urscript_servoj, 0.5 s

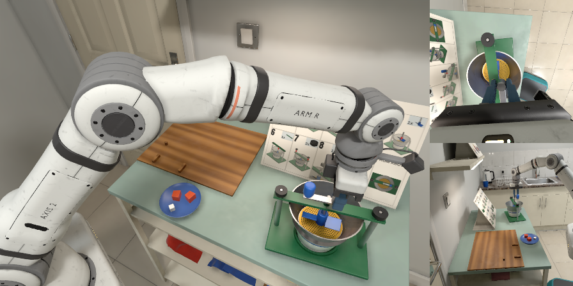R joints 31 40 71 0 69 31, 616 -329 209, 1 -1 -100, -88 -48 0, 21. Torso joints 525. Base. Camera 224 -432 693, 45 60 -66, 75 -66 -8
servoj([0.5329, 0.6926, 1.2434, -0.0056, 1.1963, 0.5421])
rq_move(206)
set_torso([0.525])
set_base([0.000, 0.000, 0.0000])

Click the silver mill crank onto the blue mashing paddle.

servoj([0.5184, 0.6920, 1.2504, -0.0054, 1.1905, 0.5606])
rq_move(253)
